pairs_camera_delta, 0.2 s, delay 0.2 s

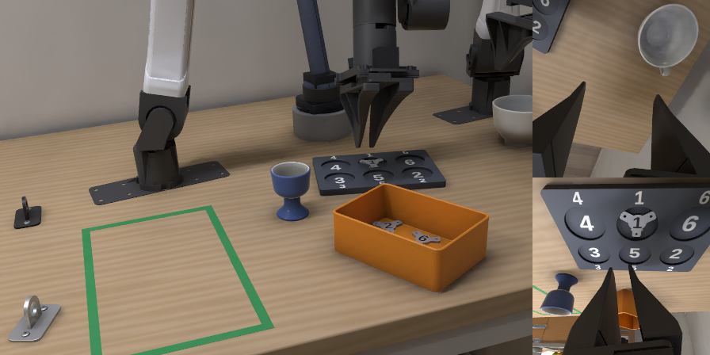R 137 -53 915, 2 100 2, 98 -2 19, 17. L 344 -163 884, 7 88 46, 91 -25 33, 75. Camera 1178, -7 -92 -40

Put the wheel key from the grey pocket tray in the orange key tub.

R: position x=+4 y=+5 z=+1 rotation rx=-1.2 ry=+2.2 rz=+0.1 | L: position x=+0 y=+0 z=+0 rotation rx=+0.0 ry=-0.1 rz=+0.0
